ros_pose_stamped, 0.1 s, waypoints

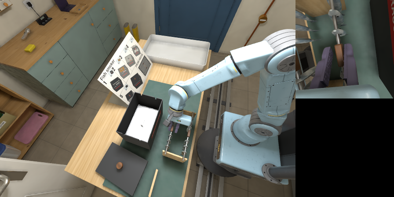R 481 181 142, 0 58 -81, 100 0 1, 21. Camera 464 389 785, 25 -45 -86, -94 -34 -9
pose: {position: {x: 0.4810, y: 0.1808, z: 0.1416}, orientation: {x: -0.671, y: -0.676, z: -0.217, w: 0.213}}
gripper: {position: 0.0207}

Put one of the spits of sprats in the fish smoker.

pose: {position: {x: 0.4808, y: 0.1803, z: 0.1421}, orientation: {x: -0.674, y: -0.675, z: -0.216, w: 0.208}}
gripper: {position: 0.0000}
